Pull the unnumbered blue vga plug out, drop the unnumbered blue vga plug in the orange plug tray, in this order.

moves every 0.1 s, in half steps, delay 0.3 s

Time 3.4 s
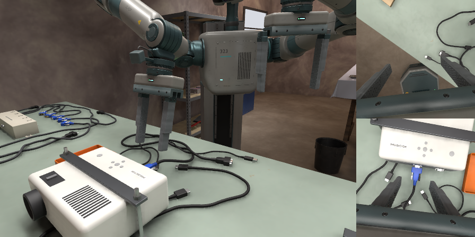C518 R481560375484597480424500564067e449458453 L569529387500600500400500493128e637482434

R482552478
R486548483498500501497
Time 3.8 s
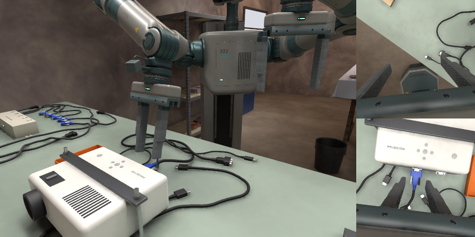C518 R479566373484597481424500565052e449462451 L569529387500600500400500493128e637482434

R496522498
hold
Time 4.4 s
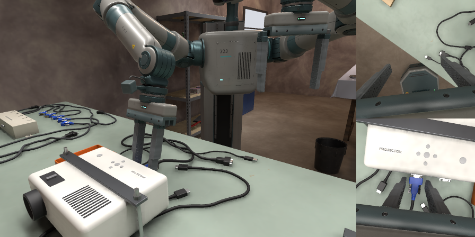C518 R476575370483597480424500565049e450467447 L569529387500600500400500493128e637482434

hold
hold
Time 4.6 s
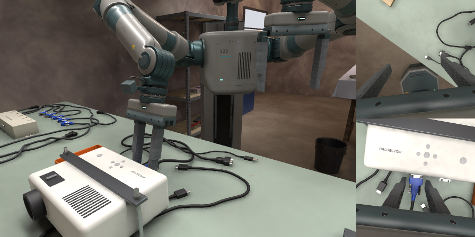C518 R476575370483597480424500565038e450467447 L569529387500600500400500493128e637482434

hold
R503498505
R506498508
R508498511
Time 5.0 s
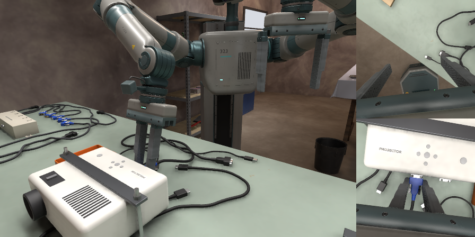C518 R476575370483597480424500565033e450467447 L569529387500600500400500493128e637482434

R510498515
R516498518
R518498522
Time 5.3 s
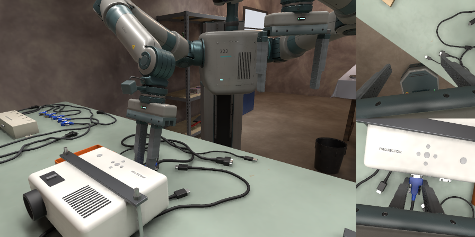C518 R476575370483596480424500565033e450467447 L569529387500600500400500493128e637482434

R520498525
R520498525
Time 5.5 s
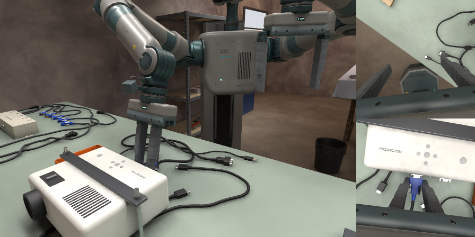C518 R476575370483596479424500565033e450467448 L569530387500600500400500493128e637482434

R514498517
R509498513
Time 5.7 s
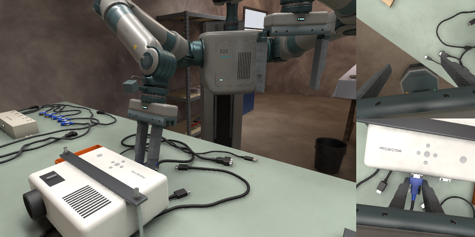C518 R477575370482596479424500565033e450466448 L569530387500600500400500493128e637482434

R508498511
hold
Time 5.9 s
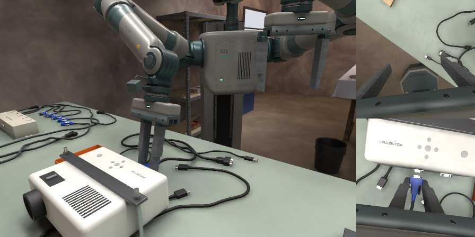C518 R479575373483596480424500565033e450466448 L569529387500600500400500493128e637482434

R505496506 L502498503
hold
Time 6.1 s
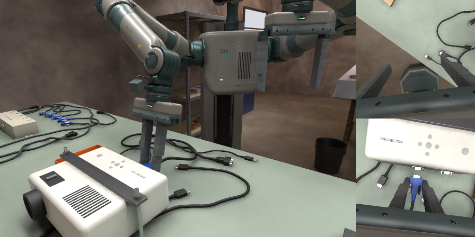C518 R480575374483597480424500565033e450466448 L569529387500600500400500493128e637482434

hold
hold
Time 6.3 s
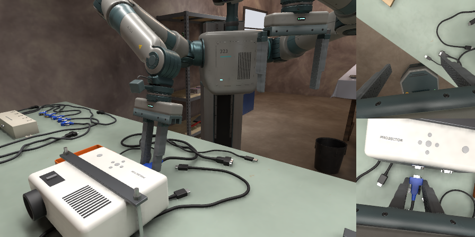C518 R480575374483597480424500565033e450465448 L569529387500600500400500493128e637482434

R495476511500504500500
R488452521500510500500
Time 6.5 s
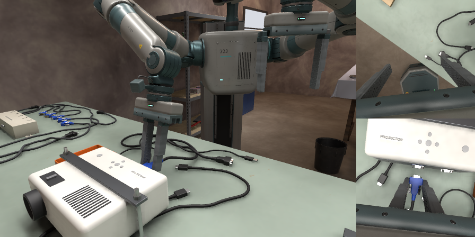C518 R480575374483597480424500565033e450465448 L569529387500600500400500493128e637482434

R472420537500518500500
R458402552500524500500
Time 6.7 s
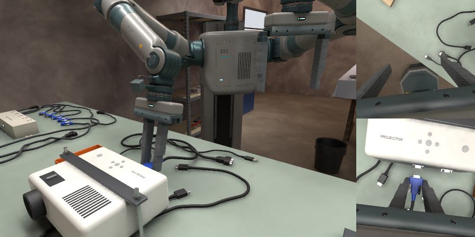C518 R480575374483597480424500565033e450465448 L569529387500600500400500493128e637482434

R438402564501530502500
R419416576501536502500
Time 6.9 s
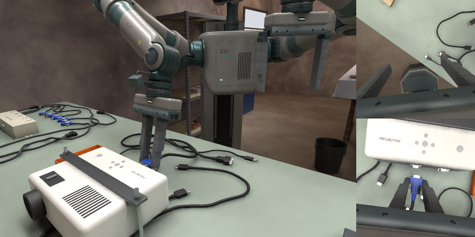C518 R479572376483597481426500567033e449464450 L569530387500600500400500493128e637482434

R402444580503538500500e431486579
R387468583503538500500
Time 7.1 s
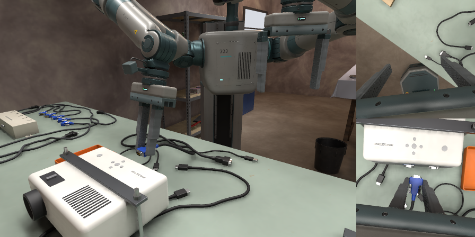C518 R476564380482596481431501572033e447460454 L569529387500600500400500493128e637482434

R380492583503538500500
R377506579501536502500
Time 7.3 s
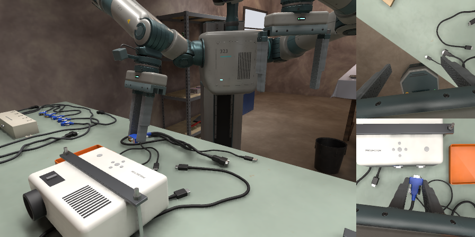C518 R469557386480596483438501578033e443456460 L569529387500600500400500493128e637482434

R376522571501536502500
R376532560500536500500
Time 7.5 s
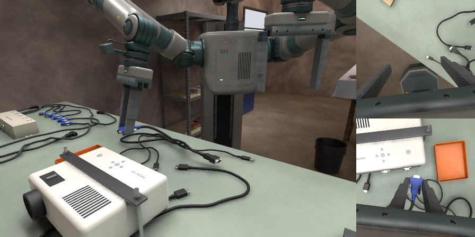C518 R460555392478597486446501584033e436455467 L569529387500600500400500493128e637483434

R375550543500534500500
R378562526500532500500
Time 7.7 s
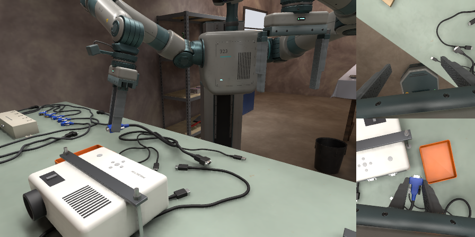C518 R450556398477597488455500589033e430457474 L569529387500600500400500493128e637483434

R396572513501526502500
R417574505501522502500
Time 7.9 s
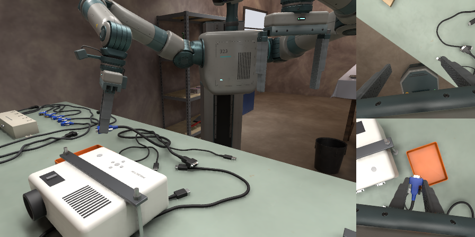C518 R440559403476597490464501593033e424460480 L569529387500600500400500493128e637483434

R445574502
R468572501
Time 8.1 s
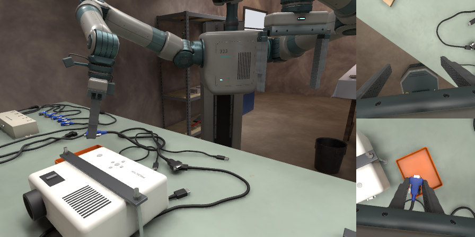C518 R431564405476597493473500596033e420464483 L569529387500600500400500493128e637483434

R485566503
R494558502
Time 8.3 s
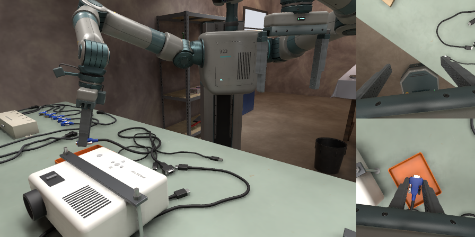C518 R424571405475597495478500598033e419468483 L569529387500600500400500493128e637483434

R500538503
R501520502
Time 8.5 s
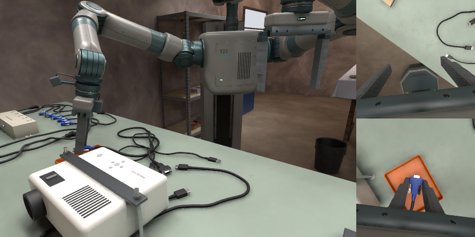C518 R421577405475597495480499598033e418471481 L569529387500600500400500493128e637483434

hold
hold
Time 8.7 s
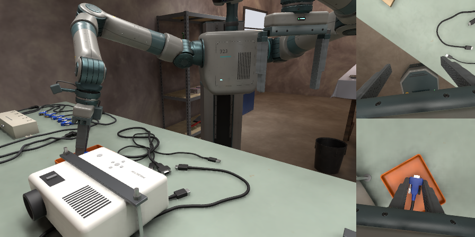C518 R421581405475597495480500598033e418473480 L569529387500600500400500493128e637483434

hold
hold
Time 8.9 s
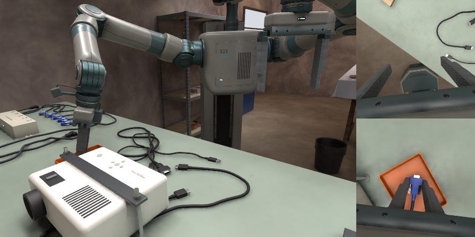C518 R421583405475597495480500598033e418474479 L569529387500600500400500493128e637483434

R501498502498500501521
hold
hold
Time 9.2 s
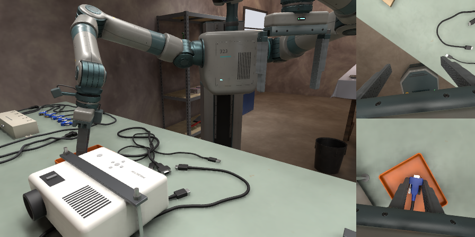C518 R421583405475597495480500598033e418474479 L569529387500600500400500493128e637483434

hold
R502488503
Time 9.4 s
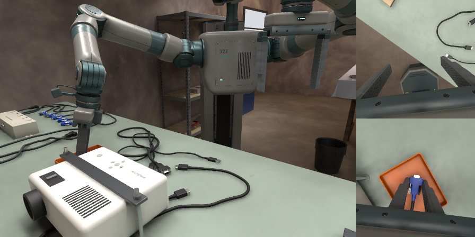C518 R421583405475597495480500598035e418474479 L569529387500600500400500493128e637483434

R502472503
R505448504500500500503
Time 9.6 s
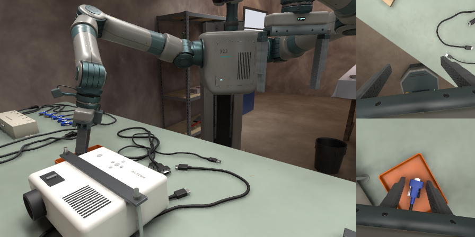C518 R421583405475597494480500598054e418474479 L569529387500600500400500493128e637483434

R507424503
R509406506501500502509
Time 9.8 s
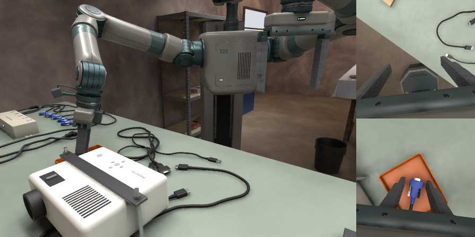C518 R421583405475597494480501598054e418474479 L569529387500600500400500493128e637483434

R513396505
R515400507501500502506
